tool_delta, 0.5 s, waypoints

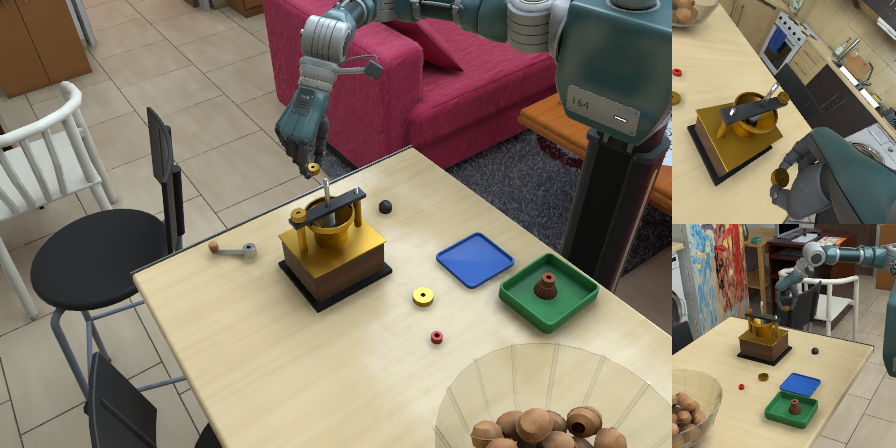R -86 647 867, 1 100 0, -51 1 -86, 9, tips 15 30 124, 15 64 125, 6 45 63, -10 42 56, -22 42 51. Camera 796, -5 67 74, 100 7 0

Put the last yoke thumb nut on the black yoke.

R592529438500499466491t501509498i501490497m500500500r500500500l500500500
